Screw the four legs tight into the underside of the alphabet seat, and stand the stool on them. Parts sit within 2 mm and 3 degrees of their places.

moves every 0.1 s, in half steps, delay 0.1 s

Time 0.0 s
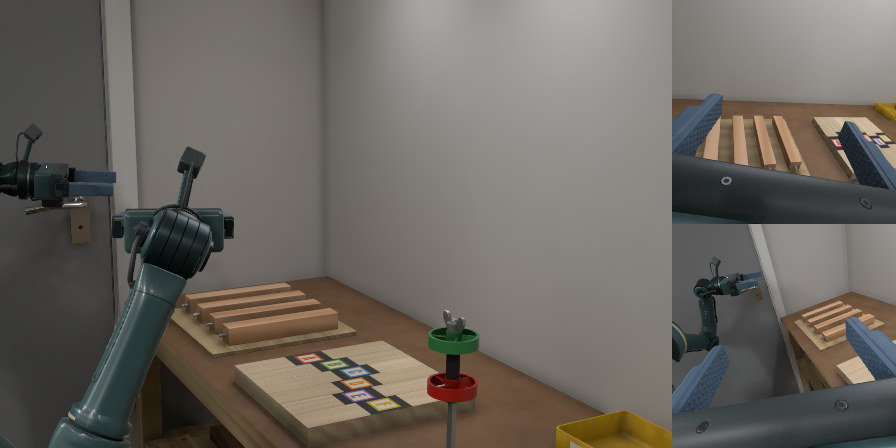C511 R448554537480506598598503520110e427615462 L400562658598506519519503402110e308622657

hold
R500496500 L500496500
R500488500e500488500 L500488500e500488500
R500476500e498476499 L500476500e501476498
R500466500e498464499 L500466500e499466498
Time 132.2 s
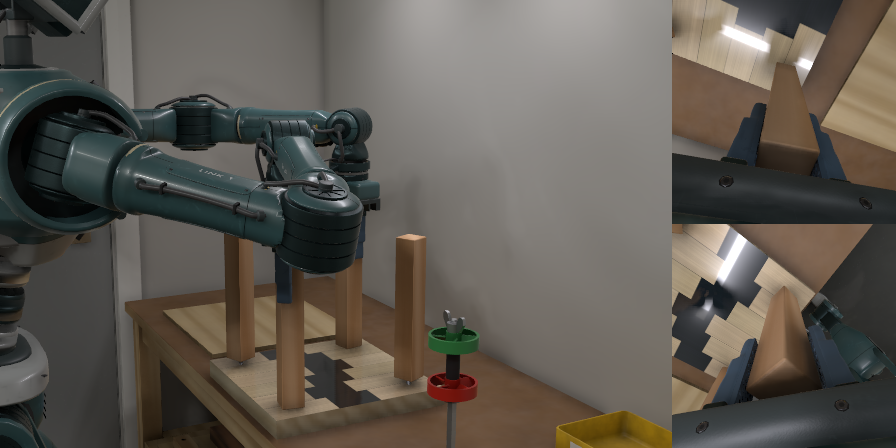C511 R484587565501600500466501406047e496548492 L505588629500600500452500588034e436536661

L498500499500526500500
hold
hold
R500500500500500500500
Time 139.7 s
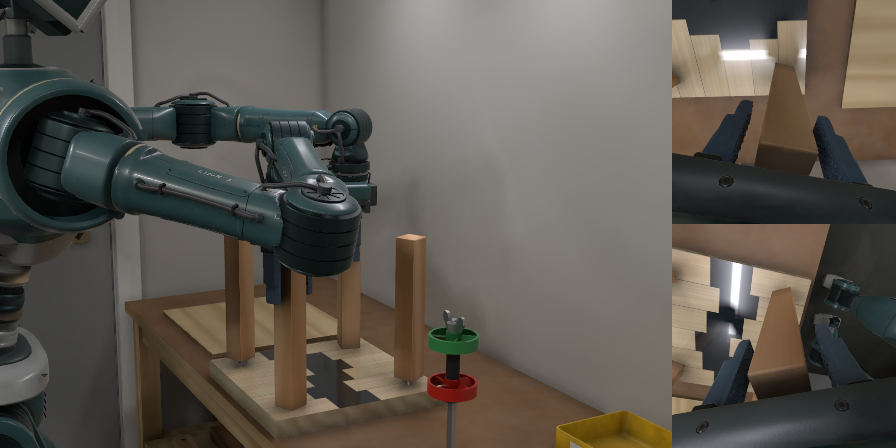C511 R484588565501600501438501421058e495549492 L505588630500600501480499598058e436535661

R499500502501422498500 L500500500500422500500
R499500502498398499500 L500500500501398498500
R500500500498392499500 L500500500501394498500
R498502499498392499500 L500500500498392499500
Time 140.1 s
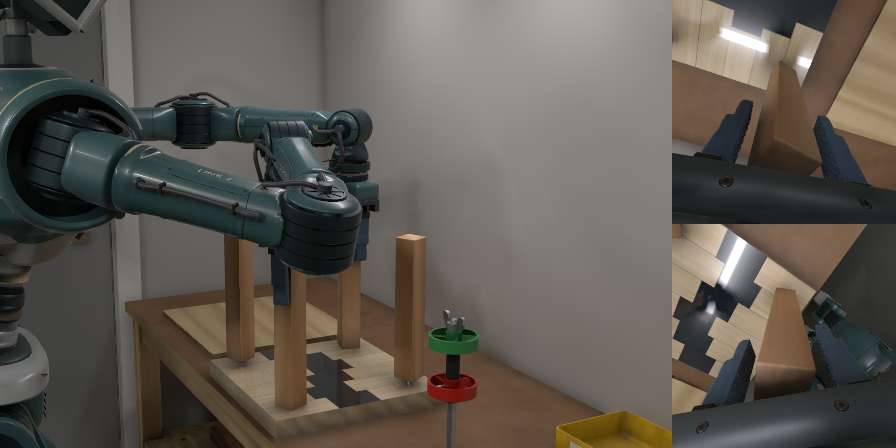C511 R484588565502600501481501402058e496548492 L505588630500600501438499579058e436535661

R498502499498392499500 L500500500498392499500
R500500500498392501500 L500500500500392500500
R502498501499392502500 L500500500500392500500
R500500500500392500500 L500500500500392500500
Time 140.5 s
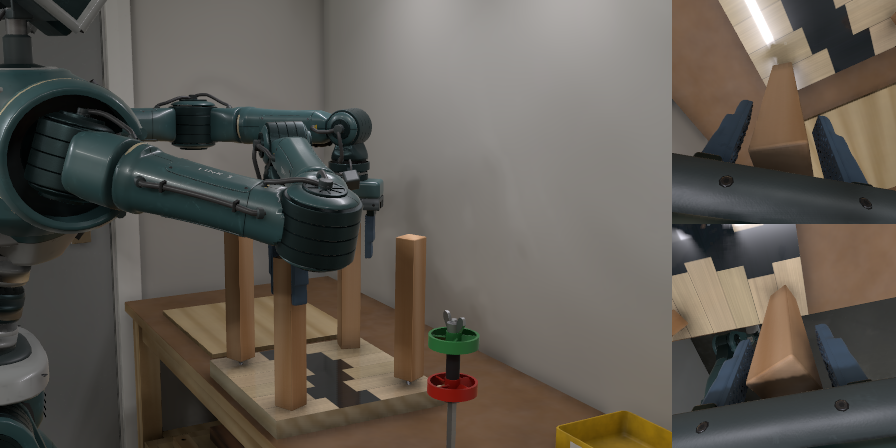C511 R484588565502600500556499417058e496548492 L505588630500600500401500512058e436536661

R500500500498392499500 L500500500500392500500
R500500500498392499500e502488499 L500500500500392500500
R500500500498392499500 L500502500501392498500
R500500500500392500500 L500502500501392498500
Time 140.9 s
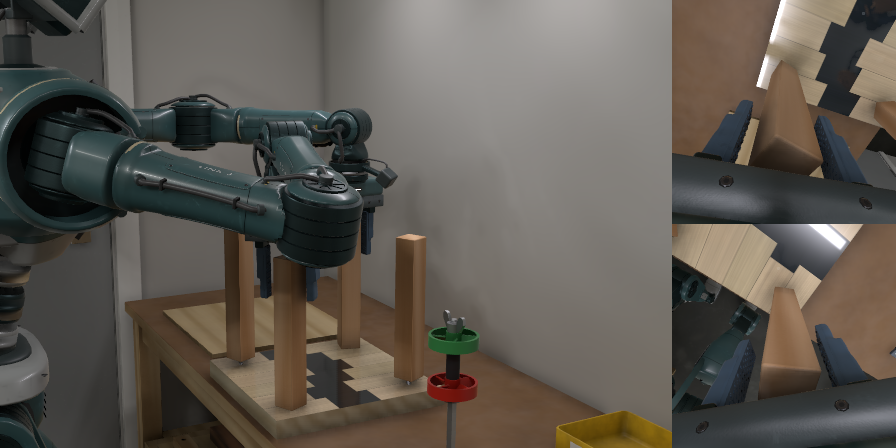C511 R484588565502600500598498481058e496546492 L505588630500600500421500439058e436536661

R500500500498392501500 L500500500500392500500
R502500501498394501500 L500500500500392500500
R500500500498392499500 L500500500500392500500
R500500500500392500500 L500500500500392500500
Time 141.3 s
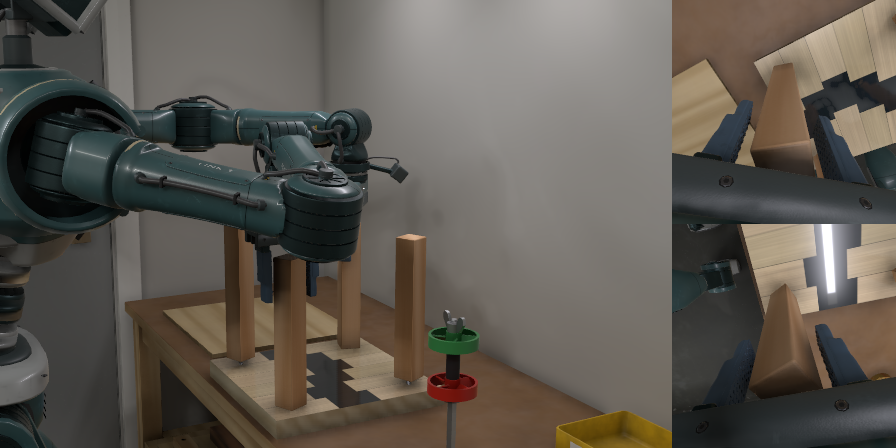C511 R484588565502600500588498548058e496545492 L505588630500600501478501402058e436537661

R500500500500392500500 L500500500500392500500
R500500500498392499500 L500500500501392498500
R500500500498392499500 L500500500501392498500
R500500500498392501500e501492496 L500500500500392500500
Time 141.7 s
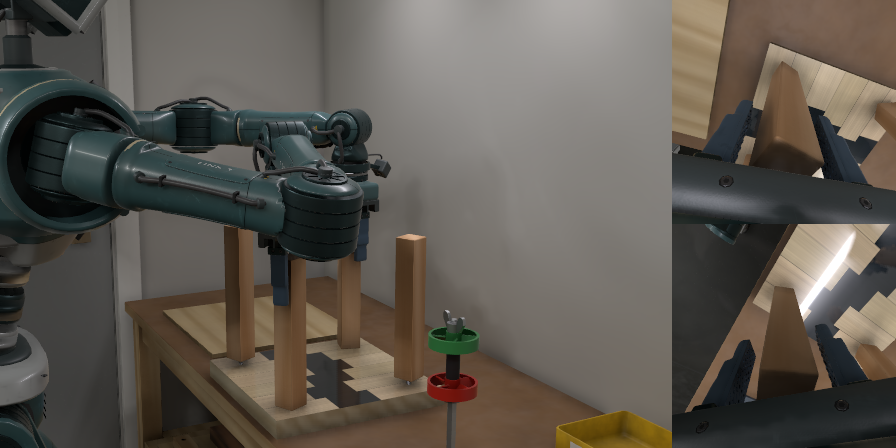C511 R484588565502600501519498598058e496544491 L505588630500600501561501421058e436537661

R500500500498392501500 L500500500500392500500
R500500500498392499500 L500500500500392500500
R500500500498396499500 L498500499500396500500
R500500500500428500500 L500500500500428500500
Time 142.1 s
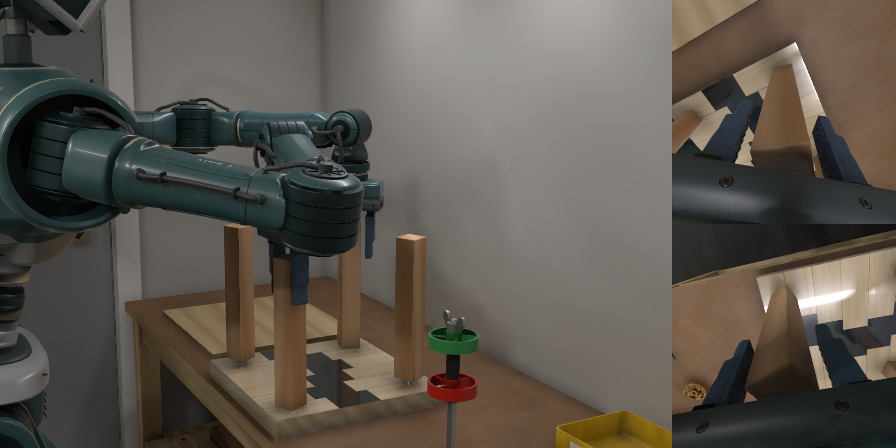C511 R484588565502600501444500583058e496543491 L505588630500600501599500488058e436538660

R500500500500468500500 L500500500500470500500
L500500500500494500500
R500500500500500500472 L500500500500500500472
hold
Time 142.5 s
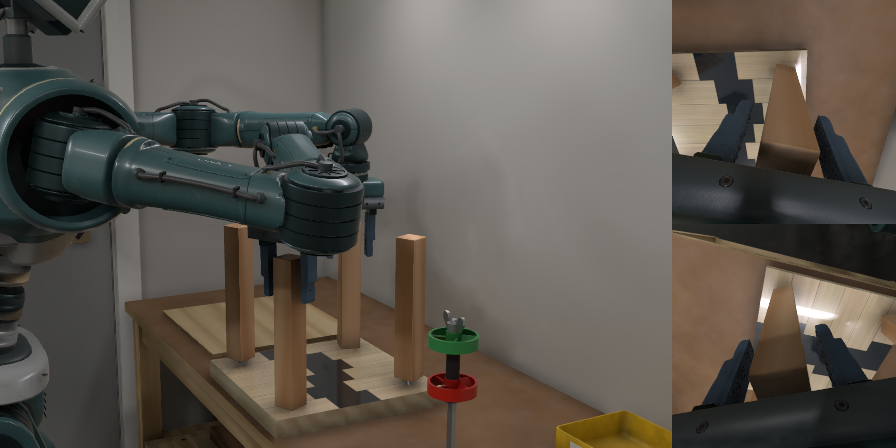C511 R484588565502600501420501560058e496543491 L505588630500600501598500520058e436538660

hold
hold
hold
hold
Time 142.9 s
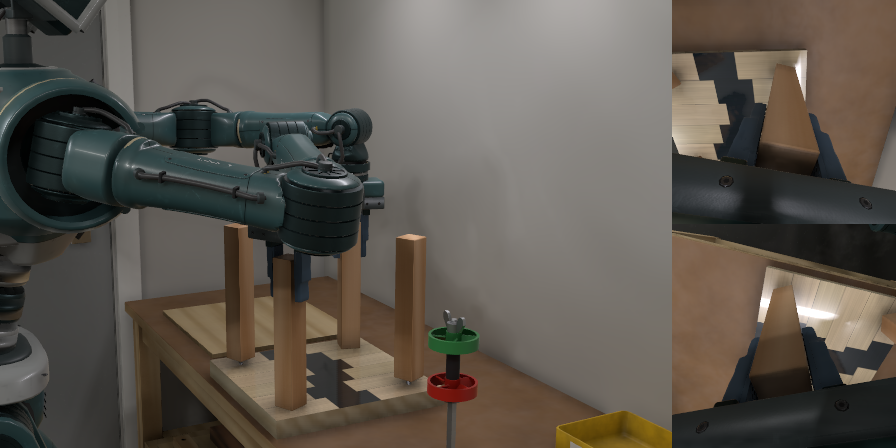C511 R484588565502600501420501561035e496543491 L505588630500600501598500520034e436538660

R498500499498502499500 L498500499500502500500
R500500500498536499494 L498500499500534500494
R500500500501578498500 L500500500500576500500
R500500500501602498500e501498504 L500500500500602500500
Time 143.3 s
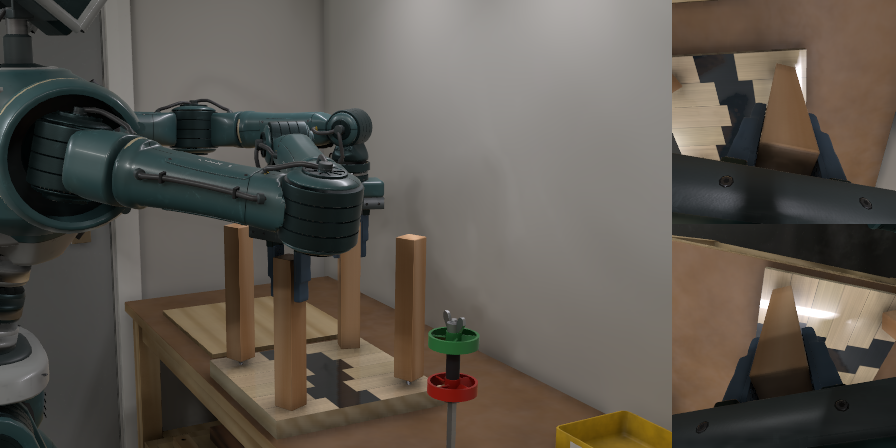C511 R484588565501600501427500568034e496543491 L505588630500600501599500511034e436538660

R499500502501606498500 L498500499500608500500
R500500500501606498500 L498500499500608500500
R500500500501608498500 L498500499499608502500
R500500500501608498500 L498500499499608502500
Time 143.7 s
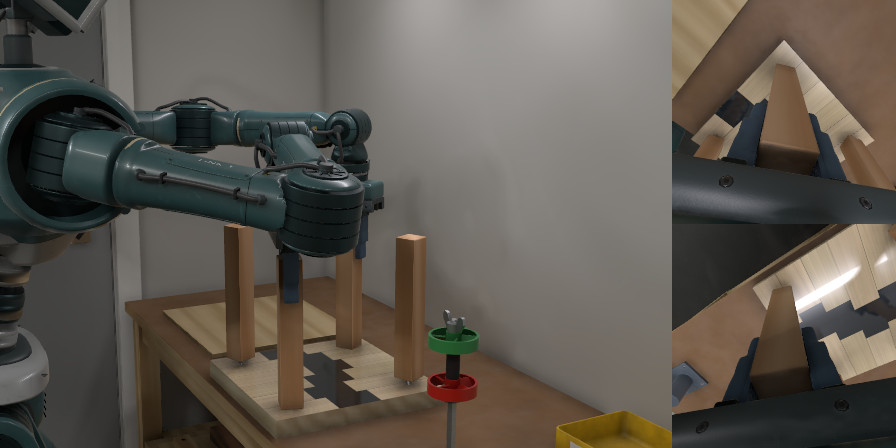C511 R484588565501600501493499600034e496544491 L505588630501600501580500440034e436537661

R500500500502608499500 L498500499499608502500
R500500500502608499500 L498500499500608500500
R500500500502606499500 L498500501500608500500
R500500500500474500500 L500500500500474500490
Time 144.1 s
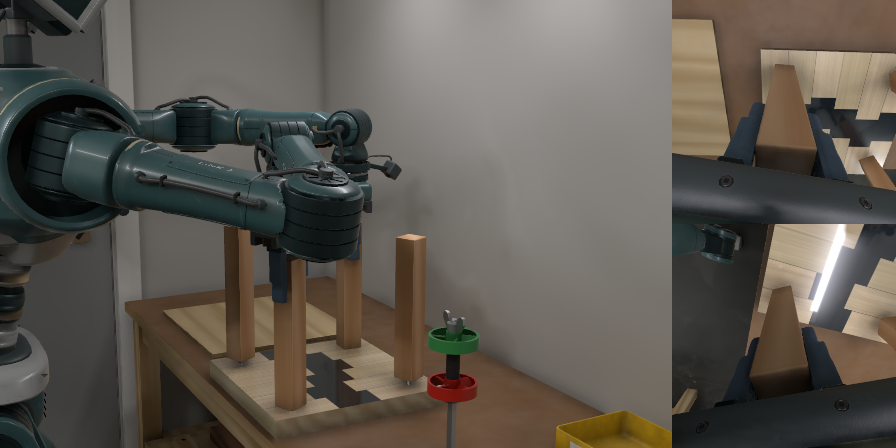C511 R484588565501600500565499576034e496545492 L505588629501600501516500401039e436537661

hold
R501500498500454500500
hold
hold
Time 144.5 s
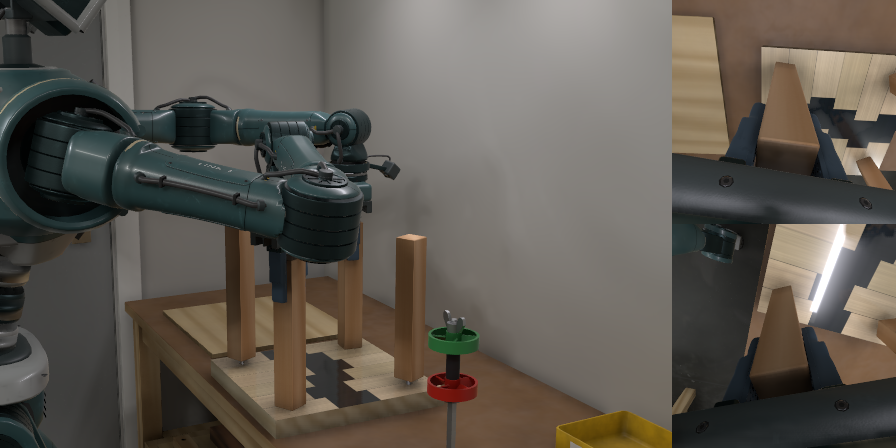C511 R484588565501600500556499583034e496545492 L505588629501600500528500404035e436537661

R501500498500544500500 L501500502500502500492
R501500498500590500500
R501500498500610500500
R501500498501610498500
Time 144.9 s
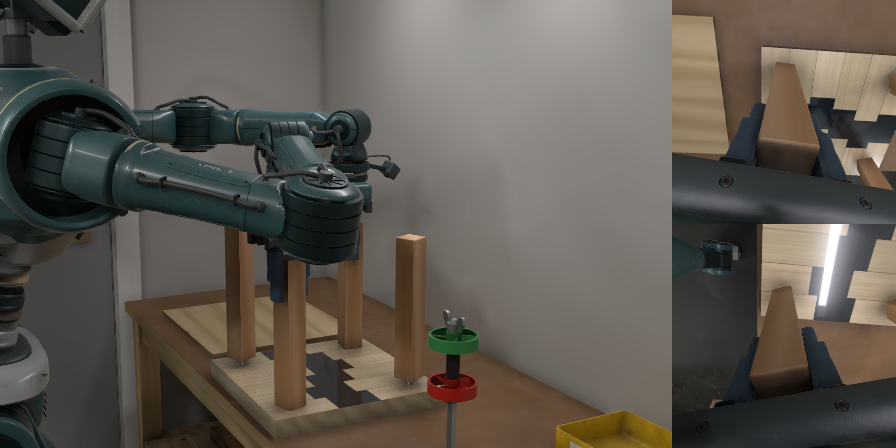C511 R484588565501600500578499562034e496546492 L505588629501600500528500404035e436537661

R501500498501610498500
R501500498501612498500e500500500
R501500498501612498500
R501500498501612498500
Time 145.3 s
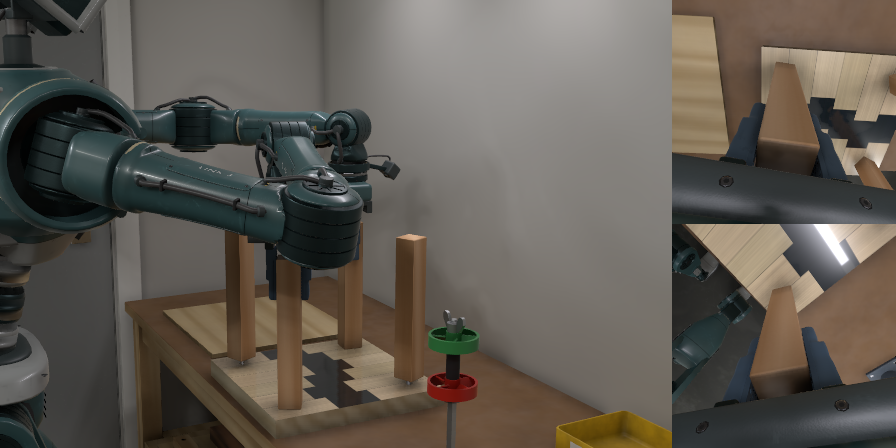C511 R484588565501600500599500488034e496547492 L505588629501600500528500404035e436537661

R501500498501612498500
R501500498501612496500
R501500498501612496500
R501500498501610498500
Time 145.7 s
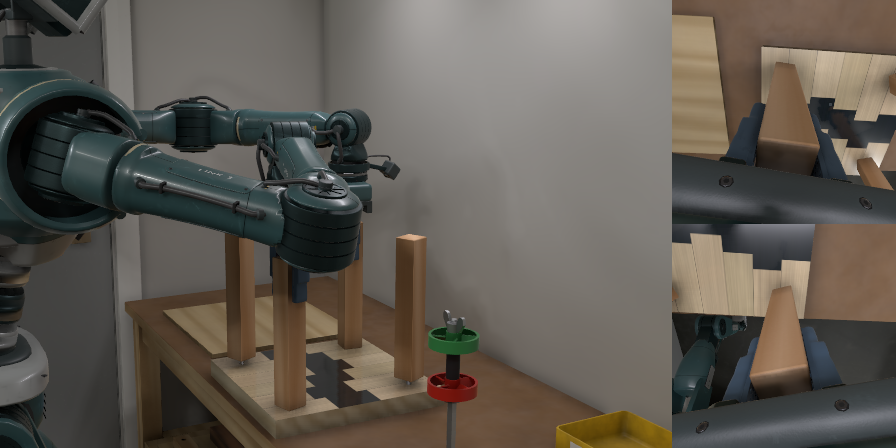C511 R484588565500600500560500420034e496548492 L505588629501600500528500404035e436537661

R499500498501610498500
R498500499499612498500e501500504
R498500499499612498500
R499500498501604498500e502478499
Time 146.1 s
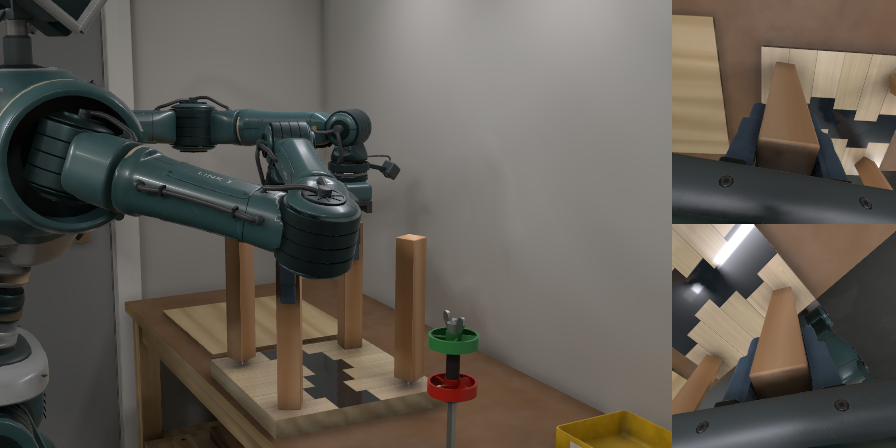C511 R484588565500600501485501401034e496549492 L505588629501600500528500404035e436537661

R498500499501566498500
R500500500500526500500
hold
hold
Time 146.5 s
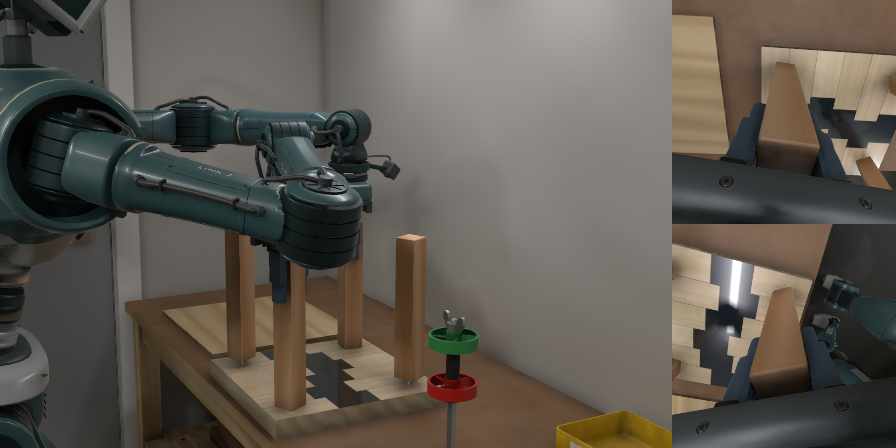C511 R484588565501600501440501420034e496547492 L505588629501600500528500404035e436537661

R498500499501500498524
hold
hold
hold
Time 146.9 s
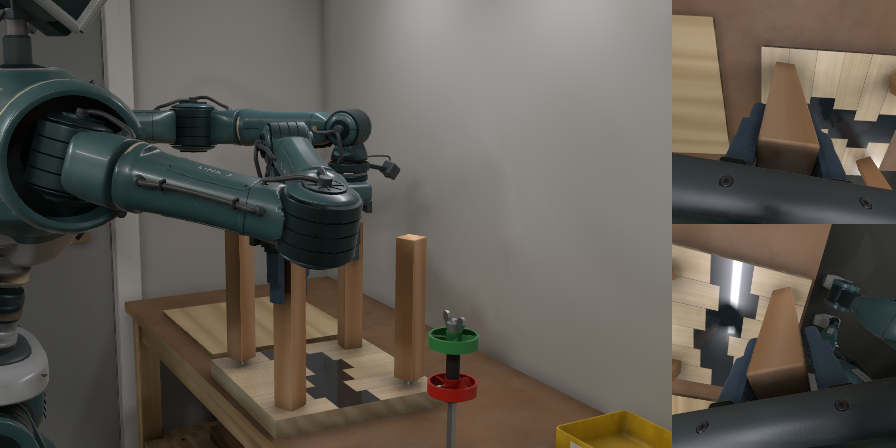C511 R484588565501600501440502420045e496547491 L505588629501600500528500404035e436537661

R502500501
hold
R502500501498494499500
R500500500498458501500
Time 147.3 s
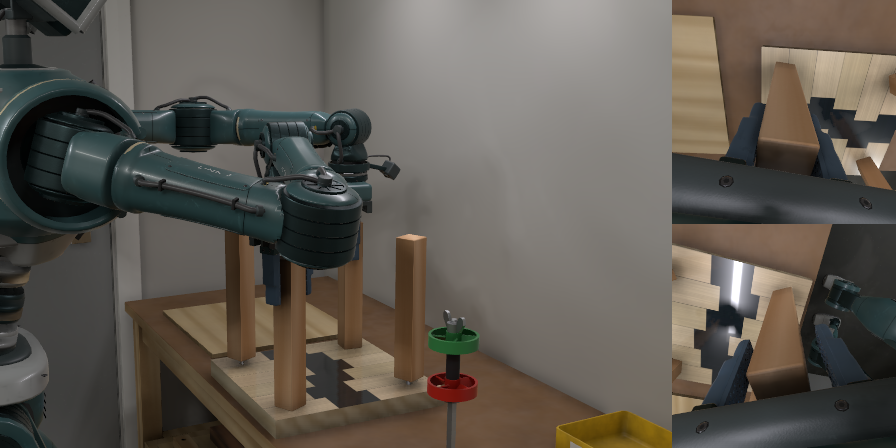C511 R484588565501600501440502420058e496547491 L505588629501600500528500404035e436537661

R500500500499418502500
R500500500500396500500
R500500500500392500500
R499500502498392499500
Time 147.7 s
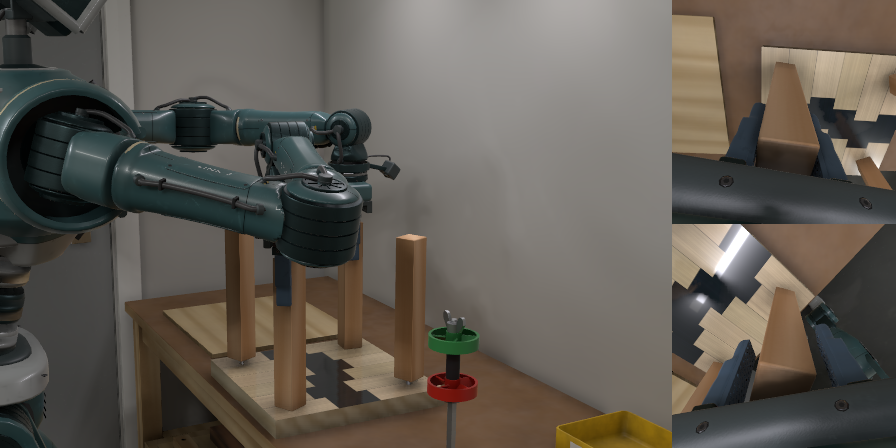C511 R484588565501600501494501400058e496546491 L505588629501600500528500404035e436537661

R502500501498392499500
R502500501500392500500
R500500500499392502500e501490498
R500502500498392501500
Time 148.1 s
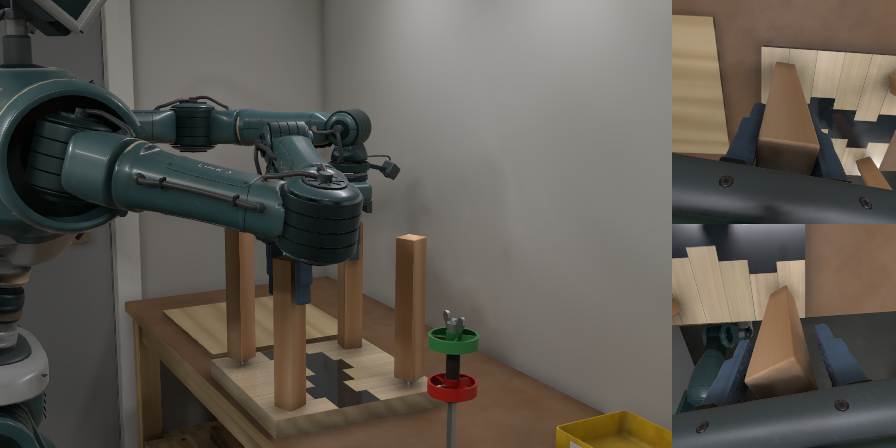C511 R484588565502600501559500419058e496546492 L505588629501600500528500404035e436537661

R500500500500392500500
R500500500500392500500
R500500500500392500500
R499502502498392501500
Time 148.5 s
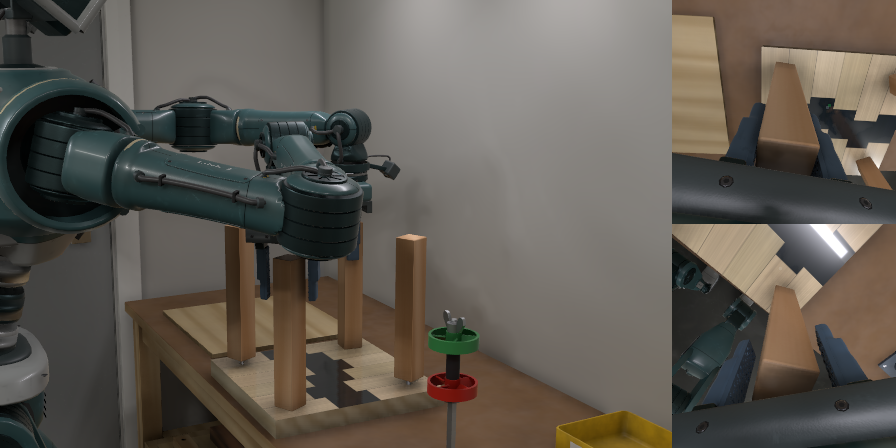C511 R484588565502600501600498494058e496544491 L505588629501600500528500404035e436537661

R500500500498392501500
R502500501500392500500e500490500
R502500501500398500500
R500500500500436500500
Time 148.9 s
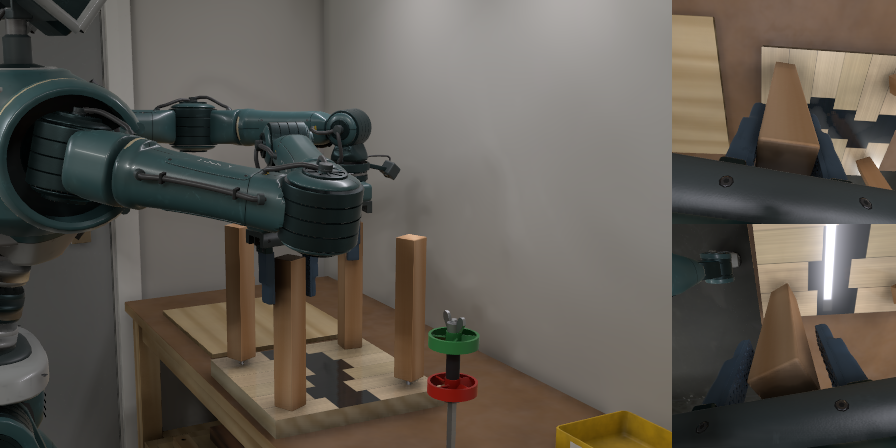C511 R484588565502600501575498566058e496543491 L505588629501600500528500404035e436537661

R499500502500476500500
R499500502500496500500
R500500500500500500472
hold
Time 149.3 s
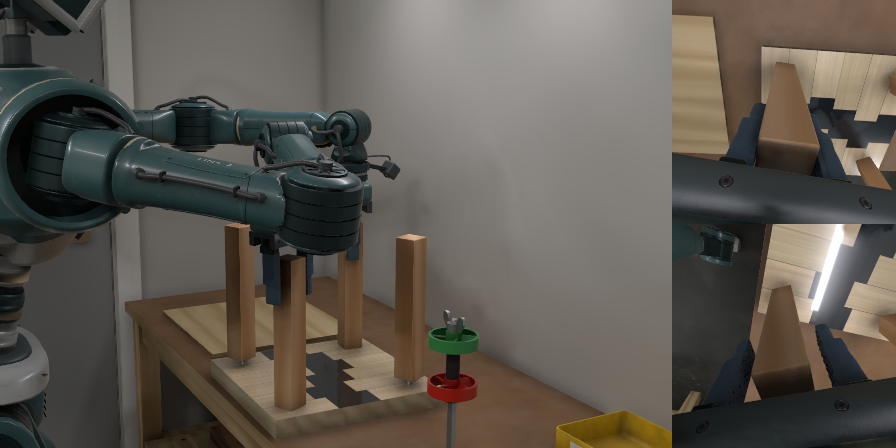C511 R484588565502600501560498580058e496543491 L505588629501600500528500404035e436537661

hold
hold
hold
hold
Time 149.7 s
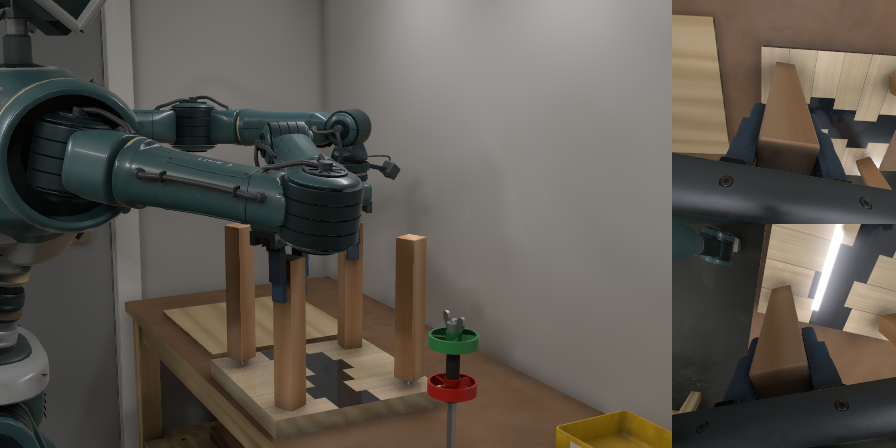C511 R484588565502600501561499580034e496543491 L505588629501600500528500404035e436537661

R498502499500506500500
R498502499500544500494
R498502499500584500500
R500502500500604500500
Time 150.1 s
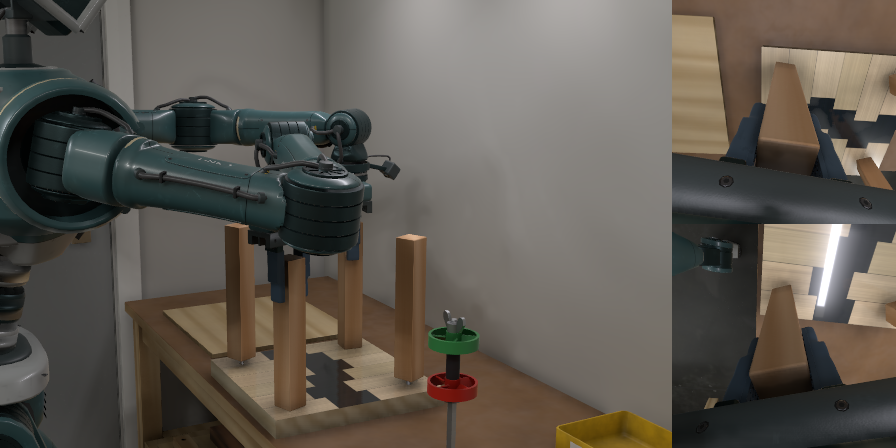C511 R484588565501600500576499566034e496543491 L505588629501600500528500404035e436537661

R500500500502608499500
R500500500502610499500
R500500500500496500490 L500500500500500500500
R502500501500454500490
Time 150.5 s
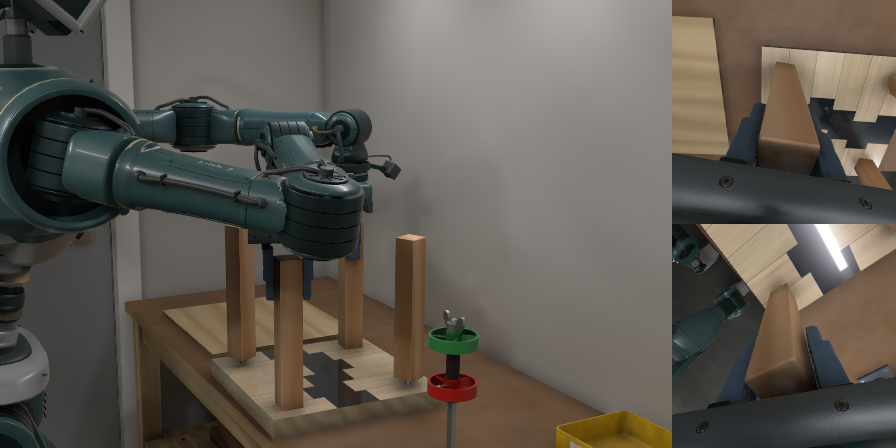C511 R484588565501600500600499505042e496544492 L505588629501600500528500404035e436537661

L498500499500500500504
R501500504500502500492
hold
hold
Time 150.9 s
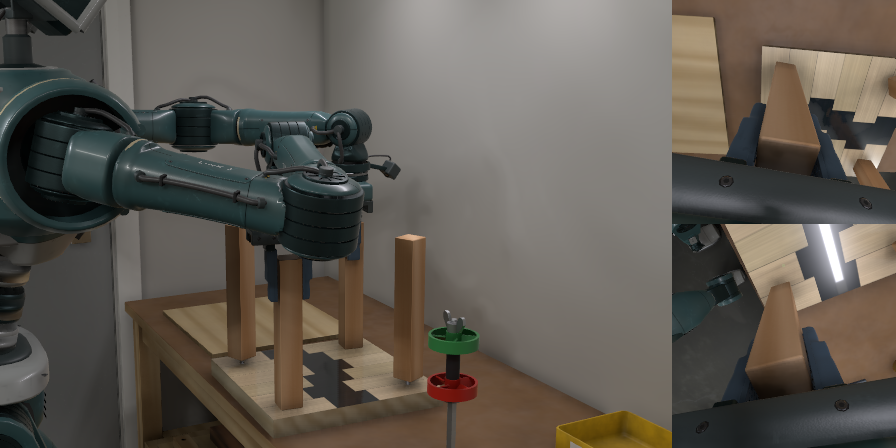C511 R484588565501600500596499528036e496544491 L505588629501600501528500404035e436537661

hold
R501500504502504501490 L498500499500502500490
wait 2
R501500504502508501500 L498500499500508500500
R501500504502514501500 L498500499500516500500
R503500505500520500500 L498500499500522500500
R503500503500522500500 L498500499500526500500
